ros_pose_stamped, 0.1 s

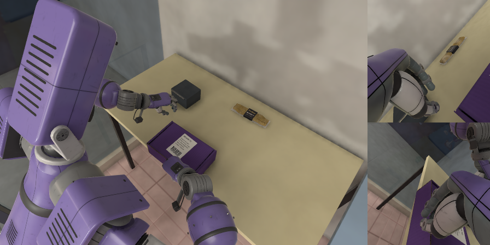R 331 -90 111, 21 23 -95, 0 97 23, 2, tips 16 40 123, 21 55 124, 4 58 125, -12 59 122. L 511 136 143, 38 0 -92, -87 33 -36, 20, tips 15 -30 125, 21 -65 126, 4 -65 125, -12 -66 122. Base. Camera 102 -414 893, 42 47 -77, 73 -68 -2
right_pose: {position: {x: 0.3313, y: -0.0897, z: 0.1109}, orientation: {x: 0.014, y: 0.988, z: 0.117, w: 0.104}}
right_gripper: {position: 0.0022}
right_thumb: {thumb_x: 0.0159, thumb_y: 0.0395, thumb_z: 0.1227}
right_index: {index_x: 0.0209, index_y: 0.0554, index_z: 0.1241}
right_middle: {middle_x: 0.0038, middle_y: 0.0581, middle_z: 0.1247}
right_ring: {ring_x: -0.0124, ring_y: 0.0593, ring_z: 0.1220}
left_pose: {position: {x: 0.5107, y: 0.1358, z: 0.1433}, orientation: {x: -0.569, y: 0.799, z: -0.114, w: 0.157}}
left_gripper: {position: 0.0198}
left_thumb: {thumb_x: 0.0149, thumb_y: -0.0304, thumb_z: 0.1248}
left_index: {index_x: 0.0212, index_y: -0.0652, index_z: 0.1256}
left_middle: {middle_x: 0.0043, middle_y: -0.0652, middle_z: 0.1253}
left_ring: {ring_x: -0.0121, ring_y: -0.0656, ring_z: 0.1215}
base: {forward: 0.0000, left: 0.0000, turn_left: 0.000}

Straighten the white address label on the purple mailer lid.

right_pose: {position: {x: 0.3177, y: -0.0584, z: 0.0748}, orientation: {x: -0.001, y: 0.988, z: 0.118, w: 0.104}}
right_gripper: {position: 0.0026}
right_thumb: {thumb_x: 0.0157, thumb_y: 0.0388, thumb_z: 0.1224}
right_index: {index_x: 0.0209, index_y: 0.0562, index_z: 0.1242}
right_middle: {middle_x: 0.0038, middle_y: 0.0583, middle_z: 0.1248}
left_pose: {position: {x: 0.5266, y: 0.1075, z: 0.1403}, orientation: {x: -0.509, y: 0.844, z: -0.092, w: 0.139}}
left_gripper: {position: 0.0104}
left_thumb: {thumb_x: 0.0149, thumb_y: -0.0354, thumb_z: 0.1248}
left_index: {index_x: 0.0212, index_y: -0.0592, index_z: 0.1256}
left_middle: {middle_x: 0.0043, middle_y: -0.0602, middle_z: 0.1253}
left_ring: {ring_x: -0.0121, ring_y: -0.0606, ring_z: 0.1215}
base: {forward: 0.0000, left: 0.0001, turn_left: 0.000}
